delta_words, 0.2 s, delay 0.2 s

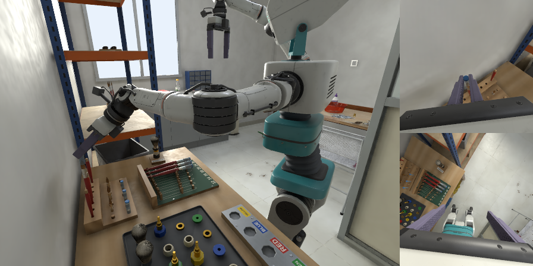R 94 -22 1067, 0 100 0, 62 0 78, 128. L -390 270 582, -74 67 -1, -1 0 100, 15. Base. Camera 1316, -1 34 94, 100 2 0

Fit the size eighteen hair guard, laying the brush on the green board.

R right 0 L down 18 close 15 B500500500
